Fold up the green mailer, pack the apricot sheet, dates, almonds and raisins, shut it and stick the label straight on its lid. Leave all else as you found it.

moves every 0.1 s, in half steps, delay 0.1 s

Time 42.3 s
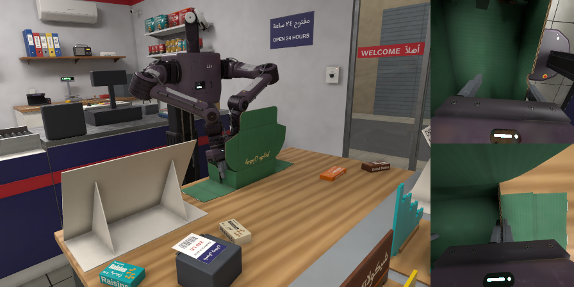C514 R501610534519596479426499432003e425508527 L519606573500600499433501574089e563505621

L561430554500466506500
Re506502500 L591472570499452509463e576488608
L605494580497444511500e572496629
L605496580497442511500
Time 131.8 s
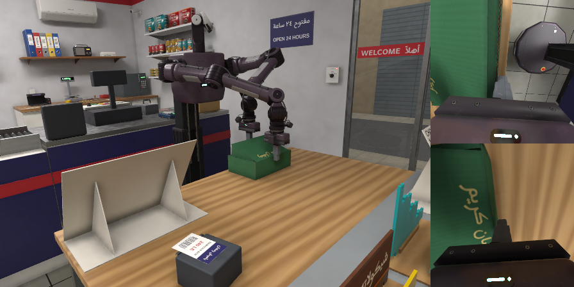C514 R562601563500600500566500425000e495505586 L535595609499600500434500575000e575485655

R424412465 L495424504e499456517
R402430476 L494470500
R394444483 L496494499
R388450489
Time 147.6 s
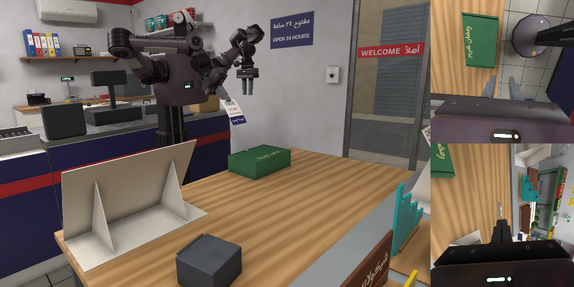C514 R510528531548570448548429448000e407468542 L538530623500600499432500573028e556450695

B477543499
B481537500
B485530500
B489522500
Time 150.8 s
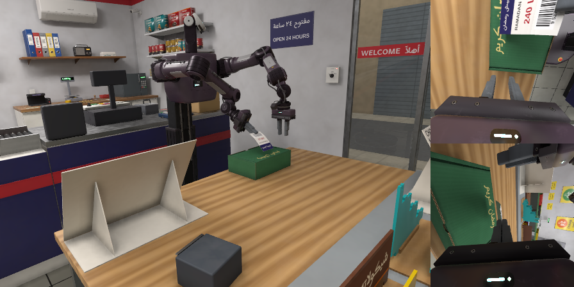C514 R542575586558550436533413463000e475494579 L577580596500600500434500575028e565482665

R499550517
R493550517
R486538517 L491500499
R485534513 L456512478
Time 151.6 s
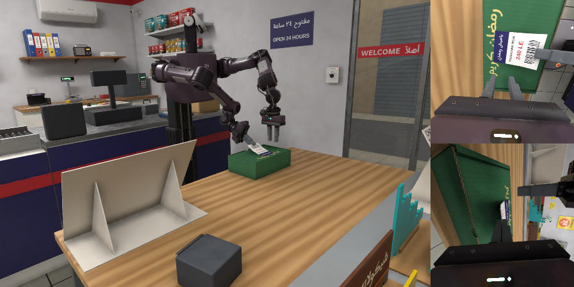C514 R540592591558550435533413463000e479507585 L558588585501600500433500575028e556488654

R495512504 L432558465
R497506503 L463548482
R497502505501500502516 L489532497
R499498504 L499514503
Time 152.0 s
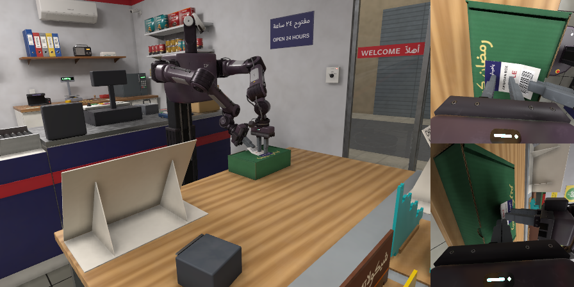C514 R539595591558550435533413463000e480508585 L549598580501600501433500575028e549495648

hold
hold
hold
hold
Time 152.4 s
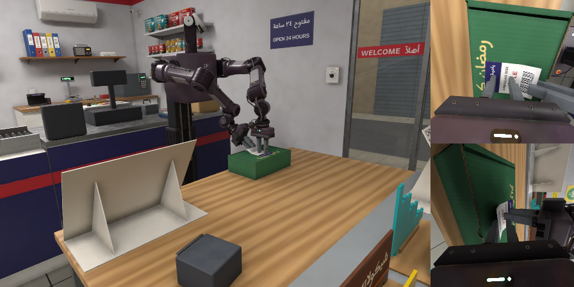C514 R539594591557550435533414462016e480507585 L549598580501600500433501575028e549496648

hold
hold
hold
Re481518485
Re461538470
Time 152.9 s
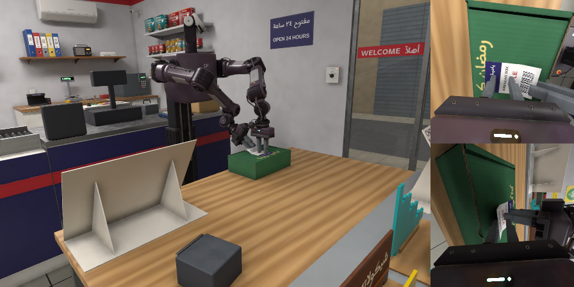C514 R540594592557550435534414462016e478509584 L549598580501600500433501575028e549496648

Re454540468
Re458532473
Re462524478
R497498503e465520482
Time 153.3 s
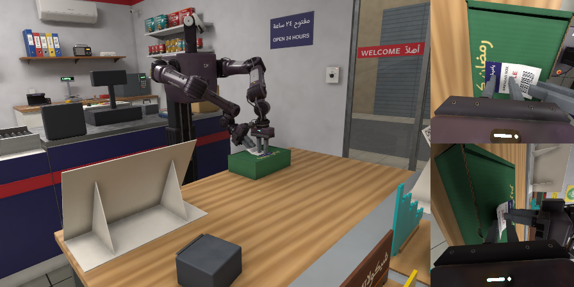C514 R539594591557551435534414462016e470517578 L549598580501600500433501575028e549496648

R488494514e469526489
R477490526e465540496
R472488530e465548501 L499490504
R469486528500500500500e459550502 L496474508
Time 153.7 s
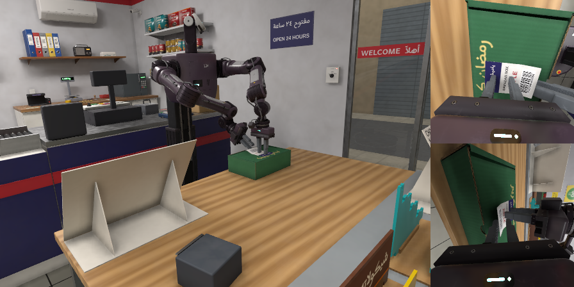C514 R537593594557551435534414462016e462525576 L549598580501600500433501575028e549496648

R450474509509500508500e419544483 L479476526
R425462488520500517500e365546471 L459490549
R423460480520500517500e355548486 L461502544
R438466484514500512500e382546512 L479510521
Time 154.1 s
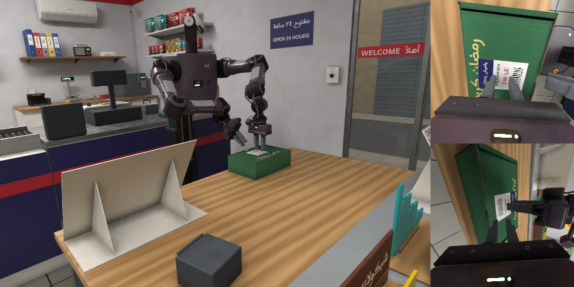C514 R524587595552561440540421454016e433541574 L544595587501600500434500575028e555492653

R454474487512500511500e401548533 L495516506
R460476487512500511500e408556554 L503516501
R461476489512498511500 L501514502
R457474490511498509500 L499508504
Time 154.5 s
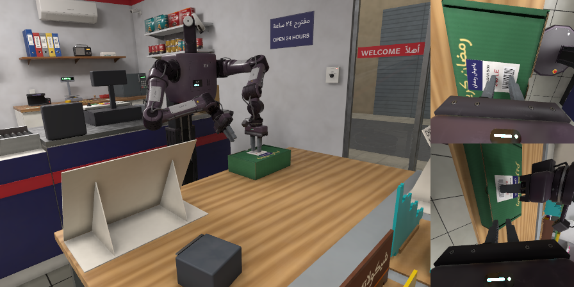C514 R513582591546571447547430446016e412555587 L542598588500600500433500575028e555494653

R457474488511500509500
R455474485510500512500
R453476485510502512500
R463484489507502510500e513526622 L500480508
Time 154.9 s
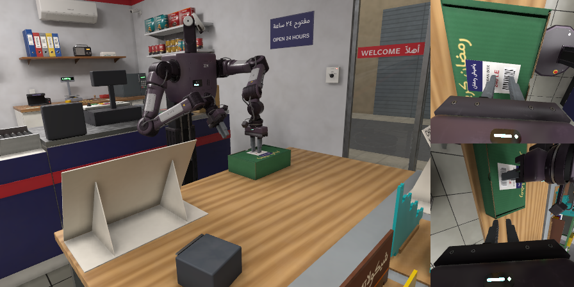C514 R504577589542579454552438441016e405566613 L542599588501600500433501575028e555494653

R484492495 L505440515e513460515
R498496501 L516418533500500500532e527442533
L528430563
L537448585
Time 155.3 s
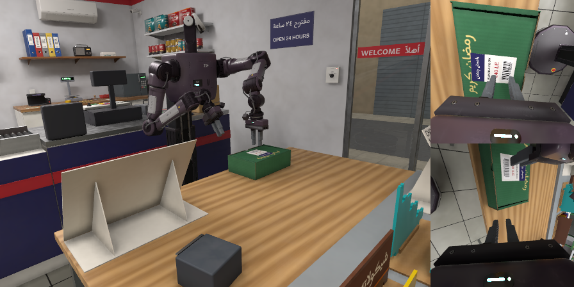C514 R499575587537582457554443439016e406569628 L545586593501600500434501575028e562484661

L543458591
L544464593
L544466593e536472587
L541466592e528472590
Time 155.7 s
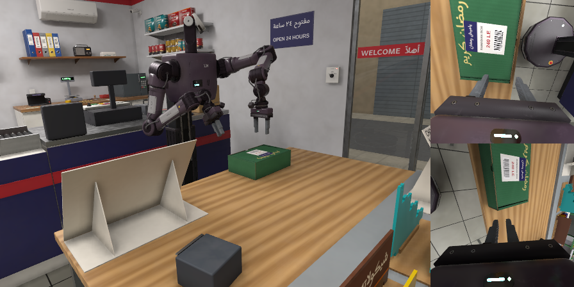C514 R500575587538582457554443439016e406569628 L555577613501600500434501575060e573477681

L541466590
L530474570
R498498501 L513486534
hold
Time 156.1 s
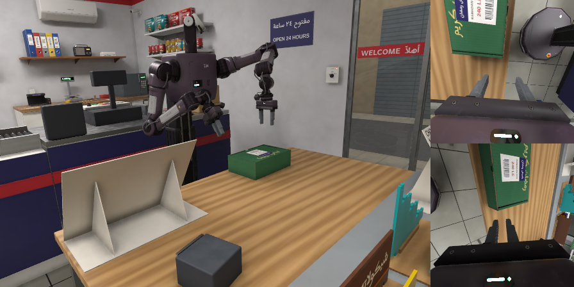C514 R500575588538582456554443439016e407569628 L563571629500600500433501575060e576475697

hold
hold
hold
L499498503
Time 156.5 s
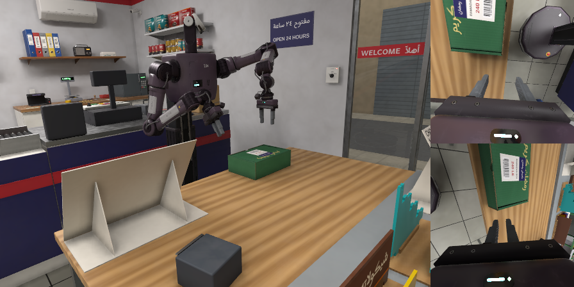C514 R500575587537582457554443439016e407569628 L563571629500600500433500575060e576474696

R497500505 L499498503
L499498503
hold
R498498501
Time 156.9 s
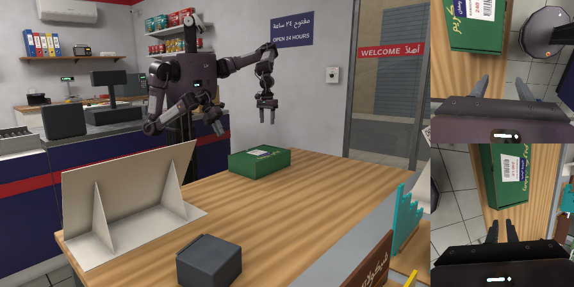C514 R500575588538582457554443439016e406569628 L563571629500600500433500575060e576474697

hold
hold
hold
hold
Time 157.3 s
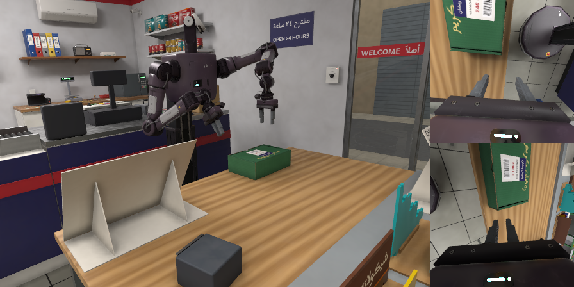C514 R500575588537582457554443439016e406569628 L563571629500600500433500575060e576474697

hold
hold
hold
hold
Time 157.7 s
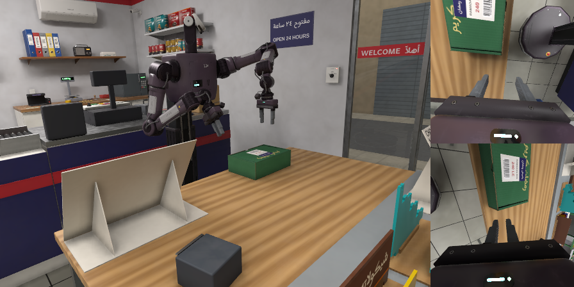C514 R500575588538582457554443439016e406569628 L563571629500600500433500575060e576474697

hold
hold
hold
hold
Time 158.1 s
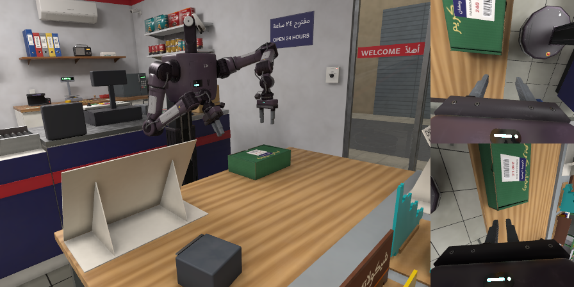C514 R500575588538582457554443439016e406569628 L563571629500600500433500575060e576474697

done
